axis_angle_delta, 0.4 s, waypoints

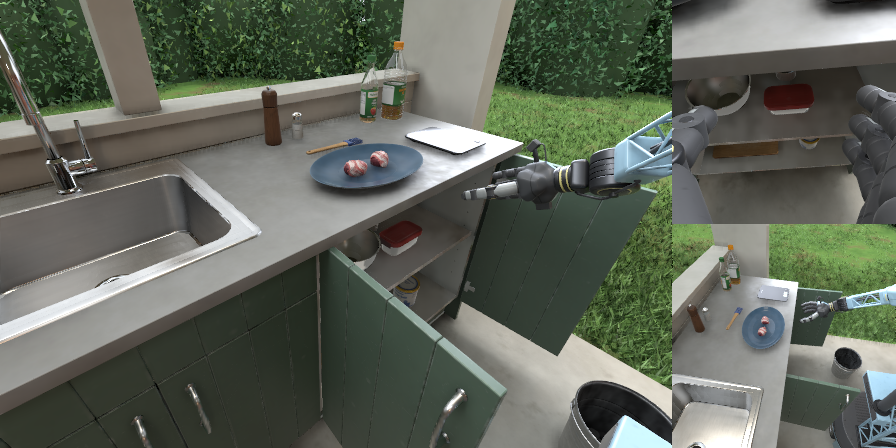R 473 671 351, 1 87 -49, 99 -8 -11, 132, tips 0 -79 176, 30 77 178, 0 77 178, -30 77 178. Camera -371 329 764, 55 63 -55, 76 -65 1

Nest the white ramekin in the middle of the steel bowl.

position: 0.0 0.0 -9.6; thumb: 0.0 0.0 0.0; index: 0.0 0.0 0.0; middle: 0.0 0.0 0.0; ring: 0.0 0.0 0.0
